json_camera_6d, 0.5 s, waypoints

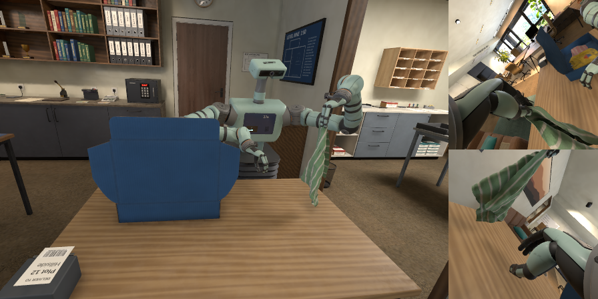R 168 94 961, 16 99 -3, 46 -10 -88, 30, tips 12 18 104, 18 61 106, 3 61 105. L 382 -96 821, -24 96 17, 70 5 71, 0, tips 11 -34 105, 18 -42 105, 4 -39 106. Base. Camera 566, 5 -94 -35
{"right": {"position": [0.168, 0.094, 0.961], "rotation": [0.870, -0.131, 0.475, 0.465, -0.103, -0.879], "gripper": 0.030, "thumb": [0.012, 0.018, 0.104], "index": [0.018, 0.061, 0.106], "middle": [0.003, 0.061, 0.105]}, "left": {"position": [0.382, -0.096, 0.821], "rotation": [-0.675, -0.289, 0.678, 0.698, 0.046, 0.715], "gripper": 0.000, "thumb": [0.011, -0.034, 0.105], "index": [0.018, -0.042, 0.105], "middle": [0.004, -0.039, 0.106]}, "base": [0.000, 0.000, 0.000]}

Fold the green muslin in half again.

{"right": {"position": [0.168, 0.094, 0.960], "rotation": [0.870, -0.131, 0.475, 0.465, -0.103, -0.879], "gripper": 0.030, "thumb": [0.013, 0.018, 0.104], "index": [0.018, 0.061, 0.105], "middle": [0.003, 0.061, 0.105]}, "left": {"position": [0.382, -0.096, 0.821], "rotation": [-0.676, -0.289, 0.678, 0.698, 0.046, 0.715], "gripper": 0.000, "thumb": [0.015, -0.058, 0.094], "index": [0.016, -0.027, 0.099], "middle": [0.004, -0.031, 0.102]}, "base": [0.000, 0.000, 0.000]}
